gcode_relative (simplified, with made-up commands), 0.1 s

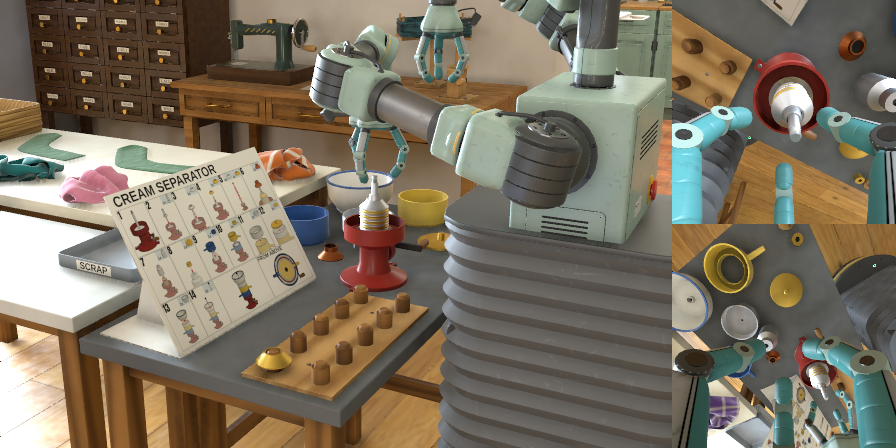R 437 -411 382, 0 0 -100, -47 88 0, 39, tips 0 -28 146, 24 14 146, -24 14 146. L 466 -138 228, 0 0 -100, 88 -47 0, 67, tips 0 42 146, 36 -20 147, -36 -21 147. Base. Camera -263 1374 675, 45 -84 -32, -88 -47 0

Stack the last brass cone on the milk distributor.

T1 G91 G1 X0.0 Y0.0 Z0.0 A0.0 B0.0 C0.0 S40.0
T2 G91 G1 X-2.0 Y20.2 Z-4.2 A0.0 B0.0 C0.0 S67.2
